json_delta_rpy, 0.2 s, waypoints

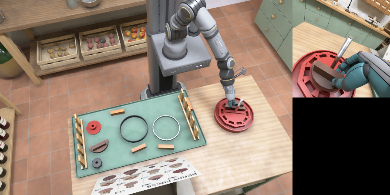R 462 180 89, 11 29 -95, 92 -39 -1, 11, tips 13 26 104, 19 50 106, 5 50 105. Base. Camera 939 -334 1128, -51 8 -85, 24 97 -5

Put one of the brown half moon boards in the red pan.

{"arm": {"position": {"x": 1.8, "y": -1.2, "z": -1.6}, "rotation": {"roll": 3.8, "pitch": -0.3, "yaw": 0.0}, "grip": 0.00, "thumb": {"thumb_x": 0.8, "thumb_y": 13.4, "thumb_z": -3.9}, "index": {"index_x": -0.8, "index_y": -7.4, "index_z": -2.5}, "middle": {"middle_x": -0.1, "middle_y": -4.7, "middle_z": -2.0}}}
